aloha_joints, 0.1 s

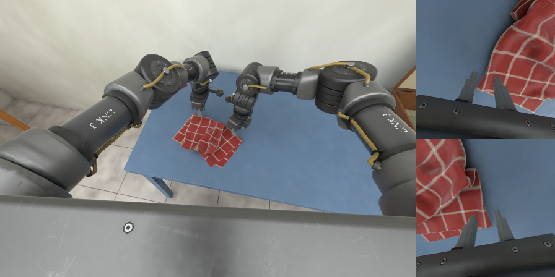R joints 77 10 -104 74 -71 -8 104, 541 -107 47, 0 0 -100, 77 -64 0, 32. L joints 79 -14 -135 28 -57 31 41, 641 63 47, 0 0 -100, -97 24 0, 31. Torso joints 778. Base. Head 3 60. Camera 117 3 697, 50 3 -87, 5 -100 0
[1.387, -0.240, -2.363, 0.489, -0.990, 0.534, 0.721, 0.29, 1.344, 0.183, -1.814, 1.298, -1.239, -0.141, 1.817, 0.29, 0.778, 0.000, 0.000, 0.000, 0.051, 1.048]

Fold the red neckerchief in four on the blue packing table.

[1.377, -0.244, -2.371, 0.479, -0.983, 0.537, 0.724, 0.29, 1.337, 0.172, -1.818, 1.273, -1.231, -0.140, 1.805, 0.29, 0.778, 0.000, 0.000, 0.000, 0.051, 1.048]
